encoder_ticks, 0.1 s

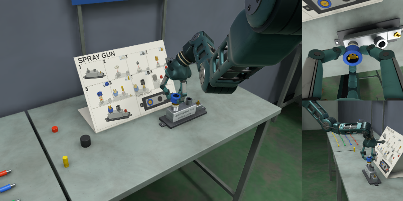R joints 50 38 59 40 -91 100, 460 -350 969, 0 0 -100, -84 -54 0, 36, tips 0 -25 152, 22 12 152, -24 14 152. Torso joints 814. Base. Camera 0 394 1498, 52 -66 -54, -77 -64 4
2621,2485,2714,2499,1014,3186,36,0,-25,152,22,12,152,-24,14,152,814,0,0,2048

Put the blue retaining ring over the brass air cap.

2622,2486,2700,2499,1024,3177,21,0,-16,148,9,5,146,-12,7,147,814,0,0,2048
